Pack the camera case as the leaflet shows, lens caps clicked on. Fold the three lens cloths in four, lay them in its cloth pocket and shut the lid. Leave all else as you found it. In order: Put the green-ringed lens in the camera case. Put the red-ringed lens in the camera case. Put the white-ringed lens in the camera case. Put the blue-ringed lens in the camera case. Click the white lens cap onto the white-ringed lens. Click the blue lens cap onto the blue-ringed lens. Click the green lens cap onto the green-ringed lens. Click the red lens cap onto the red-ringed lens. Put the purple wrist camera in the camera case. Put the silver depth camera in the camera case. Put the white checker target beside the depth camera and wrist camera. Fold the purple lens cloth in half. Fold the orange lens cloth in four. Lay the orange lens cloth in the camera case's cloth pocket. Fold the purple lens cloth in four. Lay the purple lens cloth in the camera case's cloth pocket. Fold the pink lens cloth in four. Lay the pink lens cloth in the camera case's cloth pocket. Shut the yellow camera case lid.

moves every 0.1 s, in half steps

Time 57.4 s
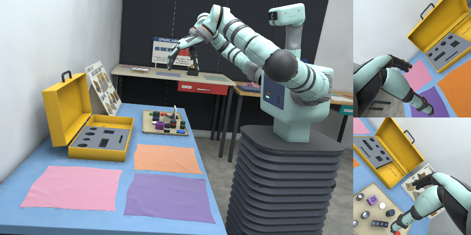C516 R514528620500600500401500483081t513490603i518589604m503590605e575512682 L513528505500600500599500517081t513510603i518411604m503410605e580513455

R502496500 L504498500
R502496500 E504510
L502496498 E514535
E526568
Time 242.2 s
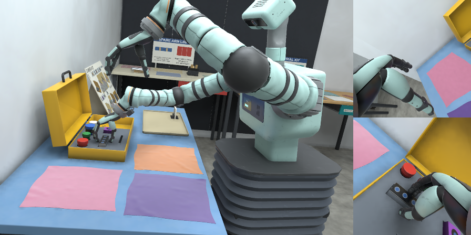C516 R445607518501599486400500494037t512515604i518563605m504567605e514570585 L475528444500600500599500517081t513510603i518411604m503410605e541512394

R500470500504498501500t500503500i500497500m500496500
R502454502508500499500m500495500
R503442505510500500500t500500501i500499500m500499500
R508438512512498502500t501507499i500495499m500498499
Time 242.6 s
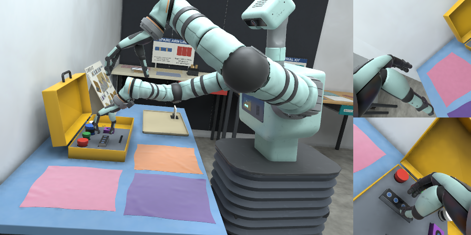C516 R444598519501600491400500493032t512517604i518561605m504563605e511566585 L475528444500600500599500517081t513510603i518411604m503410605e541512394

R514440525512498500500t500501500i500499500m500498500
R522456547508498499500t500505499i500497500m500497500
R531476565t500497500i500502500
R535488575i500502500
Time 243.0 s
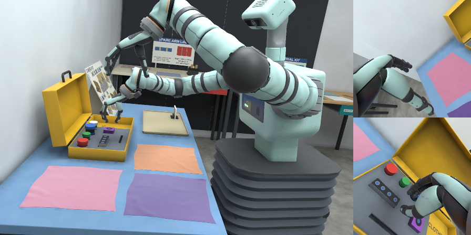C516 R450589531500600497400500492027t513520604i518559605m504560605e513561593 L475528444500600500599500517081t513510603i518411604m503410605e541512394

R538494580
R540496582
R540498582
R538498580
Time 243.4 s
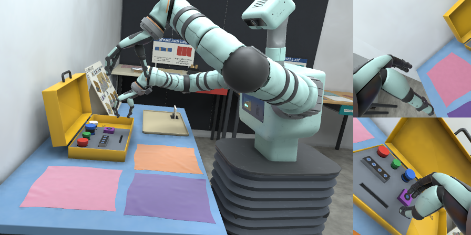C516 R458588549500600497400500492030t513518604i518560605m504560605e524558610 L475528444500600500599500517081t513510603i518411604m503410605e541512394

R538496580
R538496582
R540496582502500498500
R540496582
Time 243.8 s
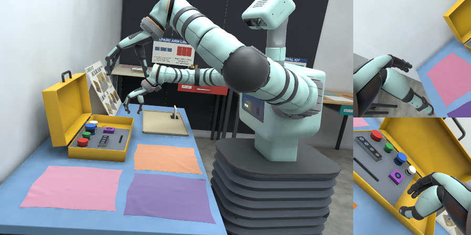C516 R466588565500600498400500492030t513518604i518560605m504560605e538551624 L475528444500600500599500517081t513510603i518411604m503410605e541513394

R538496582
R538496580
R538496580
R540496581e567422522 Le496502501
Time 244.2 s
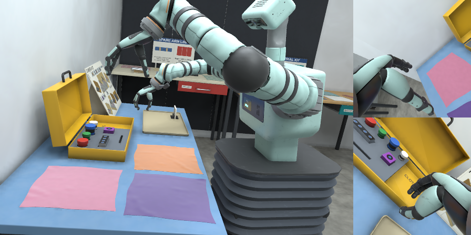C516 R475588585500600498400500492030t513518604i518560605m504560605e555535633 L475528444500600500599500517081t513510603i518411604m503410605e541513394

R539496578502498500500e570470519 Le498502500
R539498578e572526517 Le498500502
R542498583e574546516 Le498500502
R542498583e573542511
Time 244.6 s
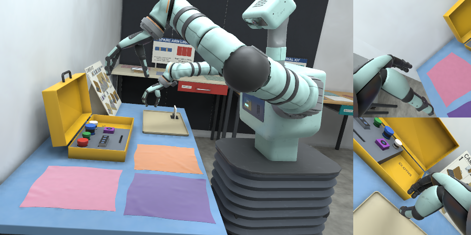C516 R482587601499600498400499490030t513518604i518560605m504560605e572536637 L475528444500600500599500517081t513510603i518411604m503410605e541512394

R540498582e562540503
R540498582502500498500
R542498581
R542498581
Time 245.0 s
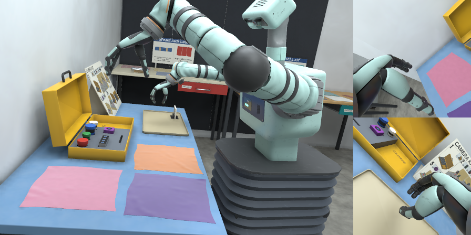C516 R492587621499600499401499490030t513518604i518560605m504560605e586544637 L475528444500600500599500517081t513510603i518411604m503410605e541512394

R540498581
R540500581
R540500581502500498500
R541496579
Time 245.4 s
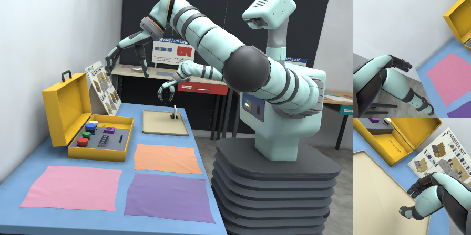C516 R499587637500600499401499490030t513518604i518560605m504560605e595548635 L475528444500600500599500517081t513510603i518411604m503410605e541512394

R541496579
R539496578
R539498578
R537500576
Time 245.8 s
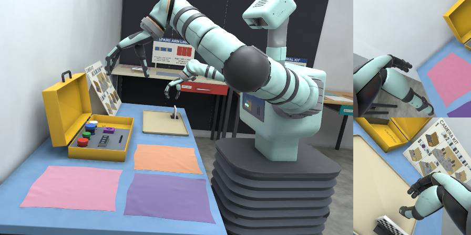C516 R509587657500600499401500490030t513518604i518560605m504560605e599550634 L475528444500600500599500517081t513510603i518411604m503410605e541512394

R533504567
R523520543502500498500
R513536521
R505536507502500500500
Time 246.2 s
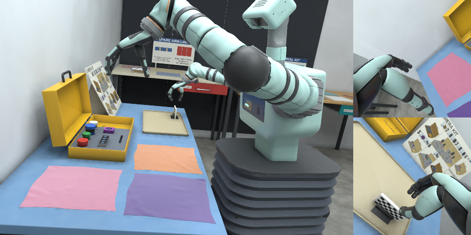C516 R513592666500600500401500489030t513518604i518560605m504560605e598553634 L475528444500600500599500517081t513510603i518411604m503410605e541512394

R502526498
R503512496
hold
hold
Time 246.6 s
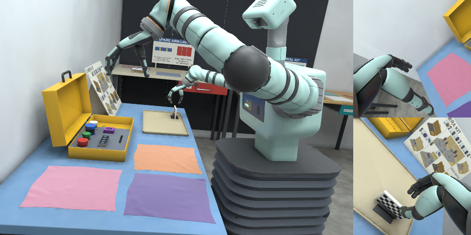C516 R513596666500600500401500489030t513518604i518560605m504560605e598555633 L475528444500600500599500517081t513510603i518411604m503410605e541512394

R502502498
R502510498
R504518499
R504524499
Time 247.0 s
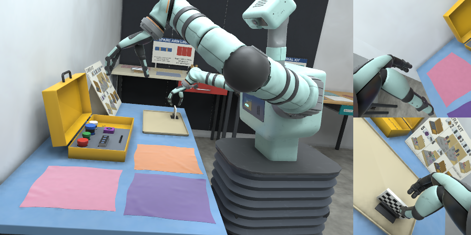C516 R513600666500600500401500489030t513518604i518560605m504560605e598557633 L475528444500600500599500517081t513510603i518411604m503410605e541512394

R505524497
R505524497
R505518497
R503512496
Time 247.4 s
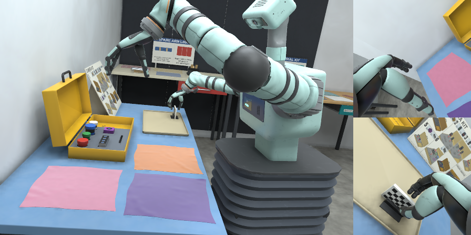C516 R514605666500600500401500490030t513518604i518560605m504560605e598560631 L475528444500600500599500517081t513510603i518411604m503410605e541512394

R502504498
hold
R502496498
hold
Rt500502500i500498500m500497500
Rt500504500i500496500m500495500
